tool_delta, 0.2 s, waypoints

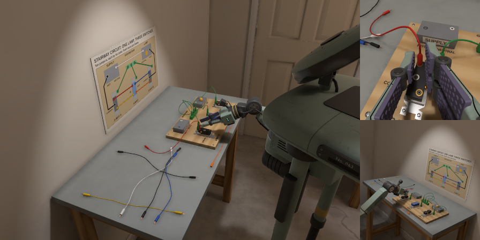R 100 738 1126, -88 45 14, 15 0 99, 15. Base. Camera 823, -1 54 84, 100 2 0

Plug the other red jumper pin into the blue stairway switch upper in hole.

R504500486500497500500
